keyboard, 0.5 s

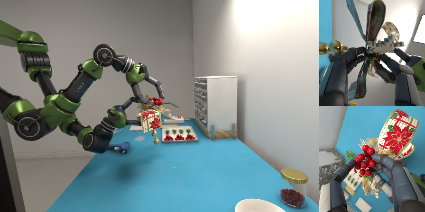R -32 91 651, 45 89 -4, -74 35 -58, 39, tips 0 -46 145, 12 9 146, -12 11 147. L -56 121 670, 97 -22 12, -24 -96 15, 31, tips 0 24 146, 12 -23 147, -12 -24 147. Camera 364, -1 17 99, 100 6 0

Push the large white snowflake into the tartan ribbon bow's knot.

R> x15 L> x17 thumb 0 -5 -1 index 0 1 -1 middle 0 2 -1
